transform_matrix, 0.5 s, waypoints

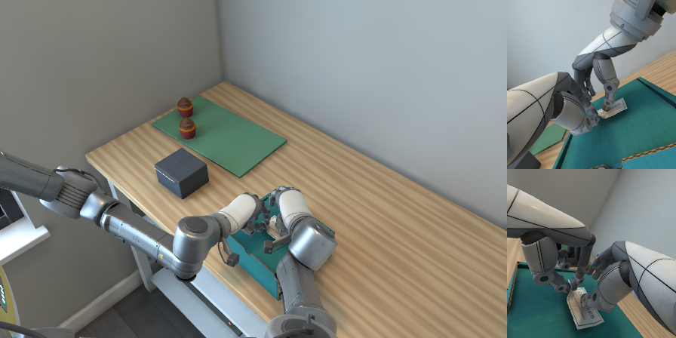R 693 62 128, 9 51 -85, 43 75 50, 38, tips 14 24 134, 25 79 135, 6 78 135, -12 79 131. L 657 65 119, 54 8 -84, -81 -24 -54, 0, tips 17 -42 133, 19 -53 133, 7 -48 68, -11 -47 60. Base. Camera 244 -537 966, 40 62 -67, 82 -57 -3
right matrix: -0.898 0.431 0.093 0.693 0.414 0.753 0.511 0.062 0.150 0.497 -0.855 0.128; gripper: 0.038; thumb: 0.014 0.024 0.134; index: 0.025 0.079 0.135; middle: 0.006 0.078 0.135; ring: -0.012 0.079 0.131
left matrix: 0.241 -0.806 0.540 0.657 -0.968 -0.236 0.080 0.065 0.063 -0.543 -0.838 0.119; gripper: 0.000; thumb: 0.017 -0.042 0.133; index: 0.019 -0.053 0.133; middle: 0.007 -0.048 0.068; ring: -0.011 -0.047 0.060
base: 0.000 0.000 0.000

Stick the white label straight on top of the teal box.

right matrix: -0.892 0.441 0.102 0.693 0.428 0.746 0.510 0.062 0.149 0.498 -0.854 0.122; gripper: 0.042; thumb: 0.014 0.021 0.134; index: 0.025 0.078 0.136
left matrix: 0.241 -0.806 0.541 0.657 -0.968 -0.236 0.080 0.065 0.063 -0.543 -0.837 0.120; thumb: 0.018 -0.064 0.123; index: 0.023 -0.031 0.120
